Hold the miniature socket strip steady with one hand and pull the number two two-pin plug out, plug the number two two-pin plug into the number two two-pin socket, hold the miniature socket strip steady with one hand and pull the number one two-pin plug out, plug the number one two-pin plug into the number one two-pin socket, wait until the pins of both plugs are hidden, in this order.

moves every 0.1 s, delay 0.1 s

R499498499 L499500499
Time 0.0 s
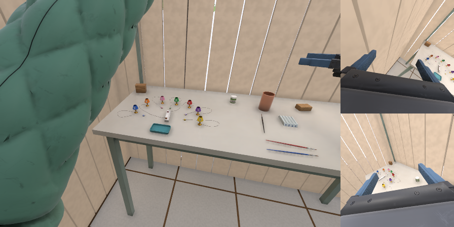C532 R618533394430507571571503570110e676614265 L374520335483550585597493523110e494470336

R499497499 L498498499
R498493499e498496502 L498494499e507501502
R498487499e498490502 L498488499e507494502
R499481499e498485502 L499483499e507488503
R499477499e498481503 L499479499e507485502
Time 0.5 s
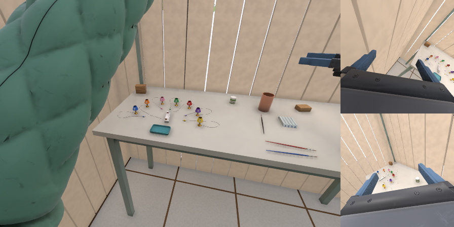C532 R618533394430507571571503570110e676614265 L374519335483550585597494524110e494470336

R498472499e498477504 L499473499e508483501
R498471499e499476505 L498471499e509483500
R499473499e498478504 L498474499e508484501
R499476499e498480503 L498478499e507485502
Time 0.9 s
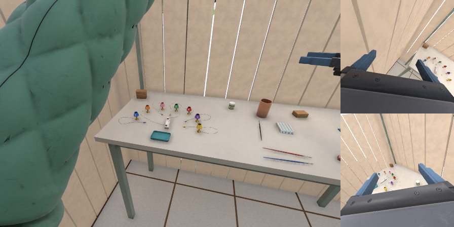C532 R618532394430507571571503570110e677613266 L374518335483550585597493523110e495470336

R499476499e498480503 L499479499e507485503
R498476499e498480503 L499478499e507484502
R498476499e498480503 L498477499e507484502
R498476499e498480503 L498477499e507485502
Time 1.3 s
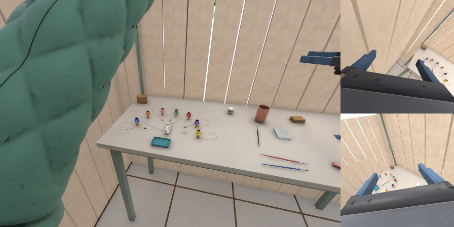C532 R618531393430507571571503570110e676613266 L374518335483550585597493523110e495470336

R499476499e498480503 L498478499e507485502
R499478499e498481502 L499480499e507486503
R499477499e498480503 L499478499e507485503
R498476499e498480503 L498478499e507485503
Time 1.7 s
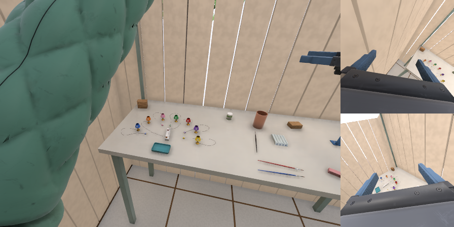C532 R618531393430507571571503570110e677613266 L374518335483550585597493523110e494469336

R498476499e498480503 L498477498e507485502
R498477499e498481503 L498478498e508485502
R499477499e497481503 L498478499e508485502
R499476499e497480503 L498478499e508485502
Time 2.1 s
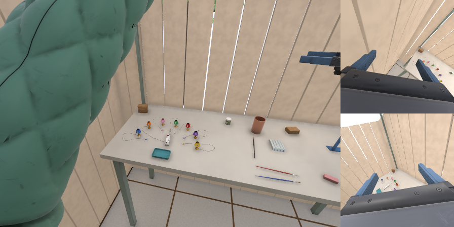C532 R618531393430507571571503570110e677613265 L374518334483550585597493524110e494469336

R498479499e498482502 L498480499e508486503
R498482499e497484501 L499483499e507487504
R499488499e497490501 L499490499e506493505
R499494499 L498495499
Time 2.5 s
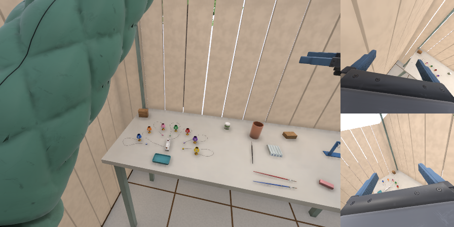C532 R618532393430507571571503570110e676614265 L374519334483550585597493523110e494470336

hold
hold
hold
hold
